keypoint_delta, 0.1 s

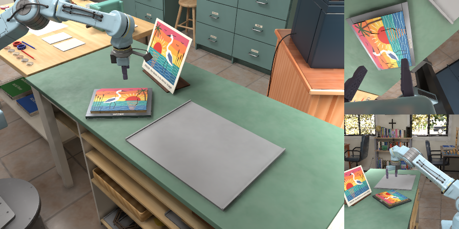R -177 578 1039, 0 100 3, 3 3 -100, 72. Base. Camera 754, 0 59 81, 100 1 0

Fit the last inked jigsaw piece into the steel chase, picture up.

R504494507501502495501499495
